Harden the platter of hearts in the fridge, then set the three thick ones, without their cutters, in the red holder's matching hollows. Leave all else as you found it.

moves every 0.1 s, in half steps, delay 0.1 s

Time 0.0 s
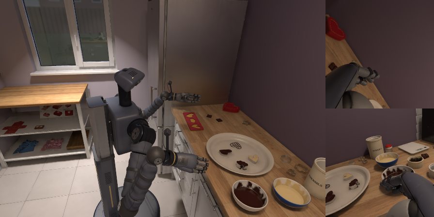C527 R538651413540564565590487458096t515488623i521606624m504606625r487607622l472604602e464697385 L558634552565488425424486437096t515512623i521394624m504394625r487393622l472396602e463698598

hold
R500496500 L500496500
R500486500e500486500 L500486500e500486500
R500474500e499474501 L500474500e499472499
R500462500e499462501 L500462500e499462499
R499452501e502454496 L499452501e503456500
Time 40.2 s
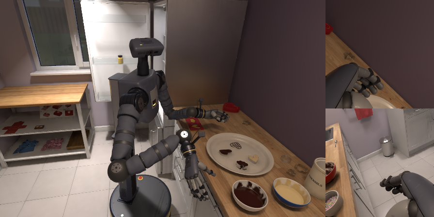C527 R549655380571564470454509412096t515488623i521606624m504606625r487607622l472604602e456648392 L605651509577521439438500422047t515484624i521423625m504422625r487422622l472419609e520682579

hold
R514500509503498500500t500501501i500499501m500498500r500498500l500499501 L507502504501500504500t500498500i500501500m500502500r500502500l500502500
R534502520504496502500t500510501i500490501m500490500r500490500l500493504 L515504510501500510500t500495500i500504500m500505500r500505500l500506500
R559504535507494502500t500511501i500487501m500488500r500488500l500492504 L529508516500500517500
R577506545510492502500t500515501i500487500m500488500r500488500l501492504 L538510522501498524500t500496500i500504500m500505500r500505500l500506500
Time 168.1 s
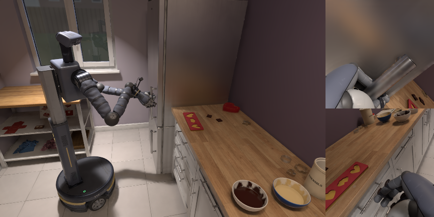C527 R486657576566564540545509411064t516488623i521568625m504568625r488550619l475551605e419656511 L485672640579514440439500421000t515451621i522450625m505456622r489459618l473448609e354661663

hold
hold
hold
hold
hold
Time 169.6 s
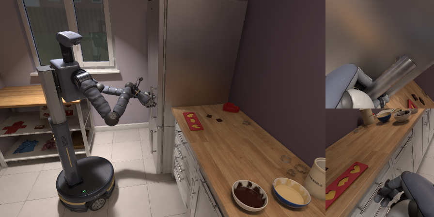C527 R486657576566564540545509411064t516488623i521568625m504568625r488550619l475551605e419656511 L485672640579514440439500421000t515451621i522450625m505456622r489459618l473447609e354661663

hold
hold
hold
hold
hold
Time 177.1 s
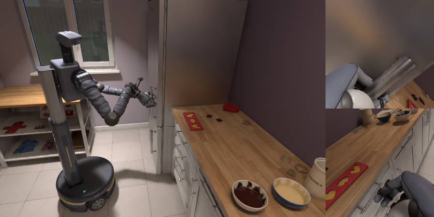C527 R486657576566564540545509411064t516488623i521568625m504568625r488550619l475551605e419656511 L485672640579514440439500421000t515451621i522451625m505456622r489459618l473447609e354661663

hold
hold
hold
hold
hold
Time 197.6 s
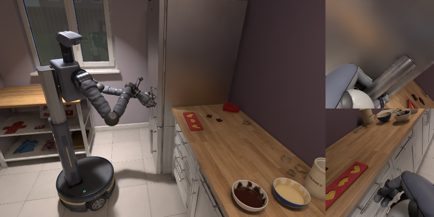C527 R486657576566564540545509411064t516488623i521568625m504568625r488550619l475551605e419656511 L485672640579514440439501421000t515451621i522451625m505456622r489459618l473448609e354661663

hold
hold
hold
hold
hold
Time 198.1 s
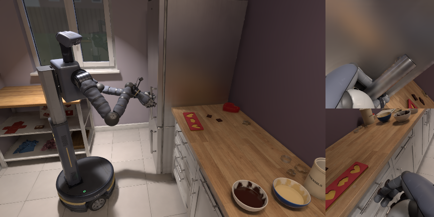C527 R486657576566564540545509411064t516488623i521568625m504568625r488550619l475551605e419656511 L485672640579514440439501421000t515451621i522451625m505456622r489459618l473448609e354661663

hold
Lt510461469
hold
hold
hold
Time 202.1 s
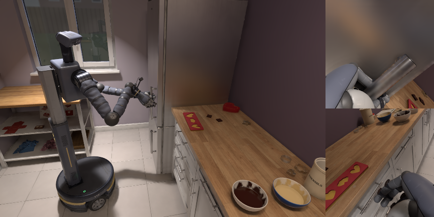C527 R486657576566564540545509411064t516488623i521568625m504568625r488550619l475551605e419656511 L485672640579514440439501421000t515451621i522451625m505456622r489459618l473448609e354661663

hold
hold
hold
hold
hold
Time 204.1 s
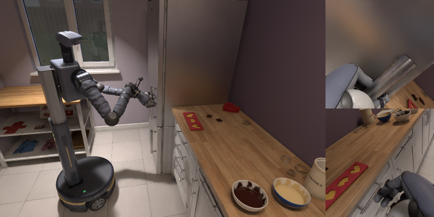C527 R486657576566564540545509411064t516488623i521568625m504568625r488550619l475551605e419656511 L485672640579514440439501421000t515451621i522451625m505456622r489459618l473448609e354661663

hold
hold
hold
hold
hold
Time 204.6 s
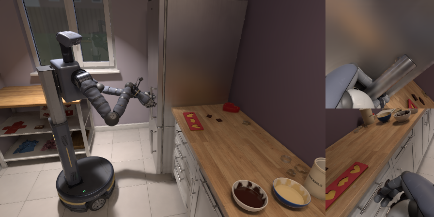C527 R486657576566564540545509411064t516488623i521568625m504568625r488550619l475551605e419656511 L485672640579514440439501421000t515451621i522451625m505456622r489459619l473448609e354661663

hold
hold
hold
hold
hold
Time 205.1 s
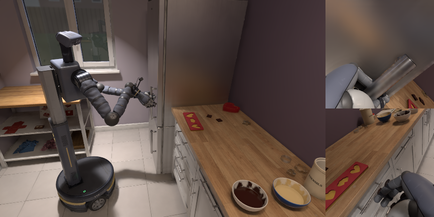C527 R486657576566564540545509411064t516488623i521568625m504568625r488550619l475551605e419656511 L485672640579514440439501421000t515451621i522451625m505456622r489459618l473448609e354661663

hold
hold
hold
hold
hold
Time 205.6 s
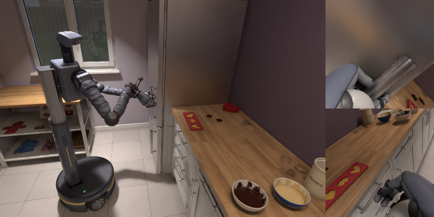C527 R486657576566564540545509411064t516488623i521568625m504568625r488550619l475551605e419656511 L485672640579514440439501421000t515451621i522451625m505456622r489459618l473448609e354661663

hold
hold
hold
hold
hold
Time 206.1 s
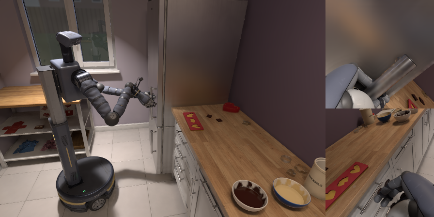C527 R486657576566564540545509411064t516488623i521568625m504568625r488550619l475551605e419656511 L485672640579514440439501421000t515451621i522451625m505456622r489459618l473448609e354661663

hold
hold
hold
hold
hold
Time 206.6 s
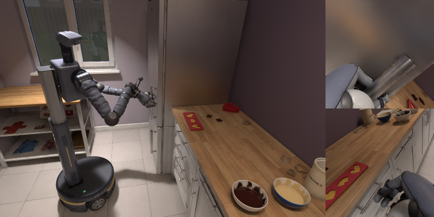C527 R486657576566564540545509411064t516488623i521568625m504568625r488550619l475551605e419656511 L485672640579514440439501421000t515451621i522451625m505456622r489459618l473448609e354661663

hold
hold
hold
hold
hold
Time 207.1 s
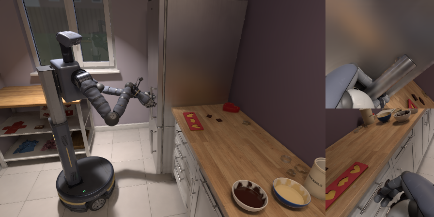C527 R486657576566564540545509411064t516488623i521568625m504568625r488550619l475551605e419656511 L485672640579514440439501421000t515451621i522451625m505456622r489459618l473448609e354661663

hold
hold
hold
hold
hold
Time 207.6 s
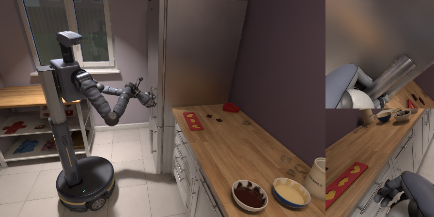C527 R486657576566564540545509411064t516488623i521568625m504568625r488550619l475551605e419656511 L485672640579514440439501421000t515451621i522451625m505456622r489459618l473448609e354661663

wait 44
Li495529482
hold
Li495529483
hold
L493500504
Lt510462470
Li495530482
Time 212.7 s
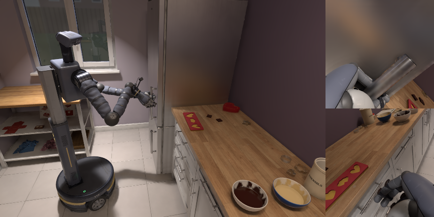C527 R486657576566564540545509411064t516488623i521568625m504568625r488550619l475551605e419656511 L485672640579514440439501421000t515451621i522450625m505456622r489459618l473448609e354661663

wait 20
Ll502504498
hold
hold
Ll501503499
Ll501502499
hold
hold
Ll500502499
hold
hold
hold
hold
Ll500502500
hold
hold
Lt511462470l501503499
hold
hold
hold
hold
hold
hold
hold
hold
hold
hold
hold
hold
hold
hold
Ll500503499
hold
hold
hold
hold
Li495530482
hold
hold
hold
hold
hold
hold
hold
Ll501503499
hold
hold
hold
hold
hold
hold
hold
hold
hold
hold
hold
hold
hold
hold
hold
hold
hold
hold
hold
Ll500502500
hold
Ll500503499
Ll501504499
hold
hold
hold
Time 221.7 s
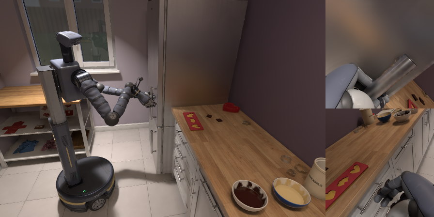C527 R486657576566564540545509411064t516488623i521568625m504568625r488550619l475551605e419656511 L485672640579514440439501421000t515451621i522451625m505456622r489459618l472448609e354661663

hold
hold
Ll501504498
hold
hold
Ll501503499
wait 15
Li495531482
hold
hold
hold
Li495531481
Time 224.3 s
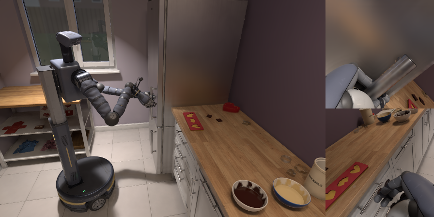C527 R486657576566564540545509411064t516488623i521568625m504568625r488550619l475551605e419656511 L485672640579514440439500421000t515451621i522450626m505456622r489459618l473448608e354661663

hold
hold
Li495530482
hold
hold
hold
hold
hold
hold
hold
hold
hold
hold
hold
hold
hold
hold
hold
hold
hold
hold
hold
hold
hold
hold
hold
hold
hold
hold
hold
hold
hold
hold
hold
hold
hold
hold
hold
hold
hold
hold
hold
hold
hold
hold
hold
Li495531481
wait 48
Ll500502500
hold
Ll501503499
hold
hold
hold
hold
hold
hold
hold
hold
hold
hold
hold
hold
hold
hold
hold
hold
hold
hold
hold
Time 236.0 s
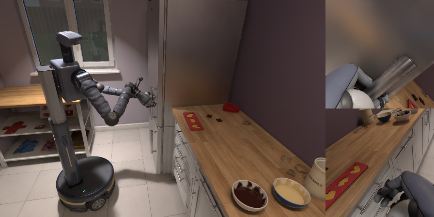C527 R486657576566564540545509411064t516488623i521568625m504568625r488550619l475551605e419656511 L485672640579514440439500421000t515451621i522451625m505456622r489459618l473448609e354661663

hold
hold
hold
hold
hold
hold
hold
hold
hold
hold
hold
hold
hold
hold
hold
hold
hold
hold
hold
hold
hold
hold
hold
hold
hold
hold
hold
hold
hold
Li495530482
hold
hold
Li495531481
hold
hold
hold
hold
hold
hold
hold
hold
hold
hold
hold
hold
hold
hold
hold
hold
hold
hold
hold
hold
hold
hold
hold
hold
hold
hold
hold
hold
hold
Ll502503499
hold
hold
Ll501503499
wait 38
Ll501503499
hold
hold
hold
hold
hold
hold
hold
hold
hold
hold
hold
hold
hold
hold
hold
hold
Li495530482
hold
hold
hold
hold
Ll501504499
hold
hold
hold
hold
hold
hold
hold
Ll502505498
hold
hold
hold
Ll502504499
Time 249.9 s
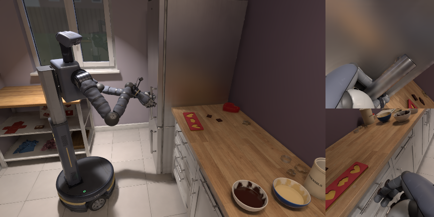C527 R486657576566564540545509411064t516488623i521568625m504568625r488550619l475551605e419656511 L485672640579514440439501421000t515451621i522451625m505456622r489459618l473449609e354661663

hold
hold
hold
Ll502505498
hold
hold
hold
hold
hold
hold
hold
hold
hold
Lt511462471
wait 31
Ll503505498
hold
hold
Ll502504498
hold
hold
hold
Ll501503499
hold
hold
hold
hold
hold
hold
hold
hold
hold
hold
hold
hold
hold
hold
hold
hold
Li495531481
hold
hold
hold
hold
hold
hold
Ll501503499
hold
hold
hold
hold
hold
hold
hold
hold
hold
L482498504
L472498502500496500500e481506529
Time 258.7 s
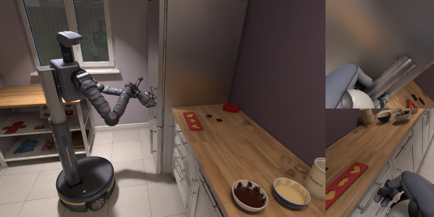C527 R486657576566564540545509411064t516488623i521568625m504568625r488550619l475551605e419656511 L485672640579514440439500421000t515451621i522451625m505456622r489459618l473448608e353662664

L460500502500494500500e475506538
L446500502499492501500t508462470l500502500e468508545
L432500501499490501500e454522539
L422500503500488500500e440542519
L416500505500486500500l501503499e428552506
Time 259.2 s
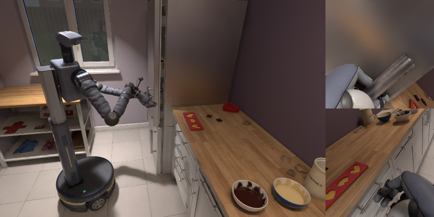C527 R486656576566564540545509411064t516488623i521568625m504568625r488550619l475551605e419656511 L475672640582514444443501418000t515451620i522451625m505456622r489459618l473448609e348663671

L418500507499486501500
L412500509499484501500
L402500514499484499500
R497498500 L395500515499484499500i495529482e413534511
L395500518500482500500i495527483e414530505
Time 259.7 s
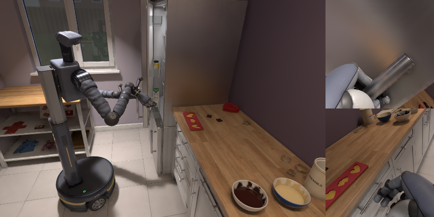C527 R486656576566564540545509411064t516488623i521568625m504568625r488550619l475551605e419656511 L451672643588514455455500411000t515451620i522453624m505456622r489459618l473448609e327675673

L398500521500482500500i495526484e406534482
R500500500 L400500523500482500500i495525485e403532474
L400500526500480500500l500503499e406520482
L399500528500478500500i496523486e411510491
L399500530499478501500e411504491
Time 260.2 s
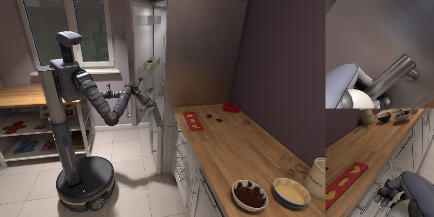C527 R486656577566564540545509411064t516488623i521568625m504568625r488550619l475551605e419656511 L422672651594514469468501405000t515451620i522455623m505456622r489459619l473447609e297682673

L400502532499476501500i496522487e413498490
L403502535500476500500e414492491
L406502538500478500500i496524486e412486495
L406502540499478501500e415478498
L406502543499478501500e416470503
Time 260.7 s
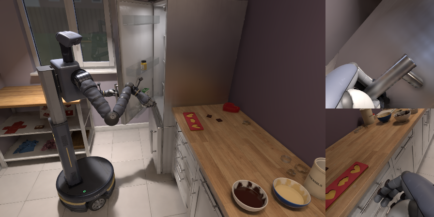C527 R486657577566564540545509411064t516488623i521568625m504568625r488550619l475551605e419656511 L400672662598513482482501402000t515451620i522453624m505455622r489459618l473447609e278679675

L406502546499478501500i495526485e419464505
L407502548499478501500i495527484e422456508
L407502548500480500500t508464472i495529483l500504499e423450507
L408500549499480499500i494531481l500503499e417454483
L411500549499480499500e408472427
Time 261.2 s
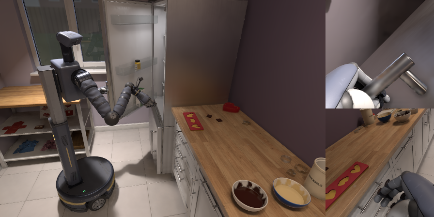C527 R486657577566564539545508411064t516488623i521568625m504568625r488550619l475551605e419656511 L377672678599514498498501400000t515448619i522451625m505455623r489459619l473448609e257667679

L416502548499480499500m501511493e410486384
L437502527500484500500e441494404
L465502504499490501500e476498449
hold
hold
